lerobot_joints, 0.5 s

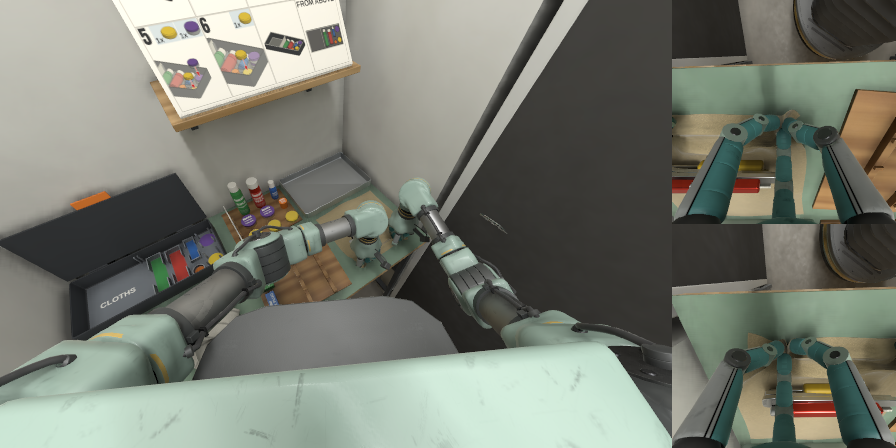R joints 30 18 -22 75 68 -121 -32, 514 -263 816, 0 0 -100, 2 100 0, 8, tips 0 -9 147, 13 8 147, -9 6 147. L joints 51 -11 -82 58 79 -98 67, 439 -129 816, 0 -1 -100, -85 52 0, 3, tips 0 6 147, 11 -7 147, -8 -5 147. Torso joints 508. Base. Head -5 55. Camera 96 -8 1532, 57 -5 -82, -9 -100 0
{"right_j1.pos": 29.8, "right_j2.pos": 18.4, "right_j3.pos": -21.6, "right_j4.pos": 75.1, "right_j5.pos": 67.7, "right_j6.pos": -120.9, "right_j7.pos": -32.2, "right_grip.pos": 5, "right_thumb_x.pos": 0.0, "right_thumb_y.pos": -8.6, "right_thumb_z.pos": 146.9, "right_index_x.pos": 13.2, "right_index_y.pos": 8.2, "right_index_z.pos": 147.1, "right_middle_x.pos": -9.4, "right_middle_y.pos": 5.9, "right_middle_z.pos": 146.9, "left_j1.pos": 50.7, "left_j2.pos": -10.7, "left_j3.pos": -81.9, "left_j4.pos": 57.8, "left_j5.pos": 79.2, "left_j6.pos": -97.9, "left_j7.pos": 67.0, "left_grip.pos": 2, "left_thumb_x.pos": 0.0, "left_thumb_y.pos": 5.9, "left_thumb_z.pos": 147.3, "left_index_x.pos": 11.5, "left_index_y.pos": -7.2, "left_index_z.pos": 147.4, "left_middle_x.pos": -7.8, "left_middle_y.pos": -4.9, "left_middle_z.pos": 147.2, "t1.pos": 508.3, "forward.pos": 0.0, "left.pos": 0.0, "turn_left.pos": 0.0, "pan.pos": -5.0, "tilt.pos": 54.9}

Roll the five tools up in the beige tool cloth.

{"right_j1.pos": 29.8, "right_j2.pos": 18.4, "right_j3.pos": -21.7, "right_j4.pos": 74.7, "right_j5.pos": 67.3, "right_j6.pos": -120.3, "right_j7.pos": -32.6, "right_grip.pos": 5, "right_thumb_x.pos": 0.0, "right_thumb_y.pos": 13.7, "right_thumb_z.pos": 135.1, "right_index_x.pos": -12.9, "right_index_y.pos": -8.1, "right_index_z.pos": 130.0, "right_middle_x.pos": 16.5, "right_middle_y.pos": -9.6, "right_middle_z.pos": 129.1, "left_j1.pos": 50.6, "left_j2.pos": -10.8, "left_j3.pos": -82.0, "left_j4.pos": 57.2, "left_j5.pos": 79.0, "left_j6.pos": -97.7, "left_j7.pos": 66.7, "left_grip.pos": 0, "left_thumb_x.pos": 0.0, "left_thumb_y.pos": -11.8, "left_thumb_z.pos": 137.5, "left_index_x.pos": -8.5, "left_index_y.pos": 4.6, "left_index_z.pos": 134.1, "left_middle_x.pos": 13.1, "left_middle_y.pos": 7.5, "left_middle_z.pos": 132.7, "t1.pos": 508.0, "forward.pos": -0.1, "left.pos": 0.1, "turn_left.pos": 0.0, "pan.pos": -5.0, "tilt.pos": 54.9}
